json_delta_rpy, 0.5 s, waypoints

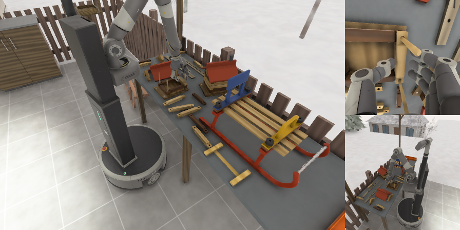R 475 -130 79, 20 -5 -98, 96 -19 21, 30, tips 0 -28 176, 30 26 178, 0 26 178, -30 26 178. Base. Camera -408 -986 867, 49 53 -69, 72 -69 -2

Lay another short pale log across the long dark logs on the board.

{"arm": {"position": {"x": 46.5, "y": 18.1, "z": 92.5}, "rotation": {"roll": 0.5, "pitch": 2.0, "yaw": 0.9}, "thumb": {"thumb_x": 0.0, "thumb_y": -0.2, "thumb_z": 0.0}, "index": {"index_x": 0.0, "index_y": 0.3, "index_z": -0.1}, "middle": {"middle_x": 0.0, "middle_y": 0.0, "middle_z": -0.1}, "ring": {"ring_x": 0.0, "ring_y": 0.2, "ring_z": -0.1}}}
